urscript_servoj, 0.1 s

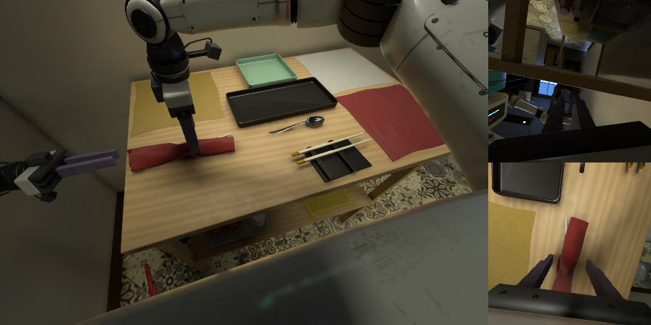R joints 106 5 -108 71 111 -80 -28, 508 7 64, 0 1 -100, -100 0 0, 82. L joints 73 41 -121 39 22 95 74, 525 224 30, 0 -100 -3, 94 1 -34, 25. Torso joints 314. Base. Head -17 54. Camera 140 -22 423, 56 -17 -81, -30 -96 0
servoj([1.8490, 0.0828, -1.8867, 1.2367, 1.9347, -1.3896, -0.4944]) # right
rq_move(92) # right
servoj([1.2764, 0.7200, -2.1147, 0.6865, 0.3779, 1.6539, 1.2851]) # left
rq_move(204) # left
set_torso([0.314])
set_base([0.000, 0.000, 0.0000])
set_head([-0.3003, 0.9485])

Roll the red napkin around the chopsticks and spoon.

servoj([1.8332, 0.0982, -1.8952, 1.2608, 1.9172, -1.3708, -0.4862]) # right
servoj([1.2761, 0.7196, -2.1147, 0.6855, 0.3780, 1.6544, 1.2853]) # left
set_base([0.000, 0.000, 0.0001])
